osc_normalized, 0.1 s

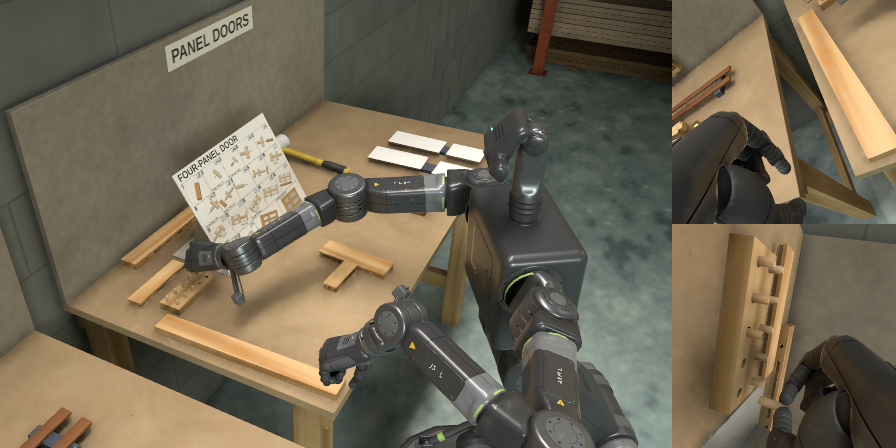R 720 -250 62, 6 -82 -57, 100 7 0, 0, tips 18 36 106, 19 54 108, 7 44 67, -10 40 59, -21 40 54. L 404 247 152, 0 -1 -100, -94 34 0, 14, tips 15 -26 125, 15 -68 125, 6 -44 74, -10 -40 66, -21 -39 60. Base. Camera 482 1101 1100, -6 -82 -57, -100 7 1

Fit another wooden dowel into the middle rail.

[0.000, -0.005, 0.024, 0.000, 0.000, 0.000, 0.99, 0.000, 0.000, 0.000, 0.000, 0.000, 0.000, 0.000, 0.000, -0.012, 0.000, 0.000, 0.000, -0.002, 0.006, -0.005, 0.000, 0.000, 0.000, 0.000, 0.000, 0.000, 0.69, 0.000, 0.000, 0.000, 0.000, 0.000, 0.000, 0.000, 0.000, 0.000, 0.000, 0.000, 0.000, 0.000, 0.000, 0.000, 0.000, 0.000, 0.000]
